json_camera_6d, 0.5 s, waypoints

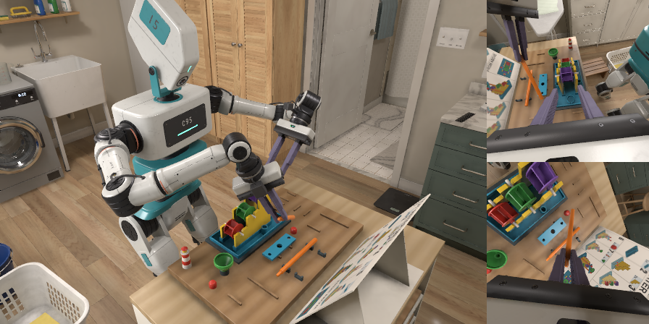R 103 152 998, 46 73 51, 89 -38 -26, 13. L 105 24 1183, -46 88 -7, -73 -33 60, 48. Camera 832, -3 -86 -51
{"right": {"position": [0.103, 0.152, 0.998], "rotation": [-0.002, -0.570, 0.822, 0.888, -0.379, -0.261], "gripper": 0.013}, "left": {"position": [0.105, 0.024, 1.183], "rotation": [-0.502, -0.328, -0.800, -0.732, -0.331, 0.595], "gripper": 0.048}}

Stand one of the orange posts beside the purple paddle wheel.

{"right": {"position": [0.078, 0.089, 1.032], "rotation": [-0.304, -0.074, 0.950, 0.834, -0.502, 0.228], "gripper": 0.000}, "left": {"position": [0.105, 0.024, 1.183], "rotation": [-0.503, -0.328, -0.800, -0.731, -0.333, 0.596], "gripper": 0.048}}
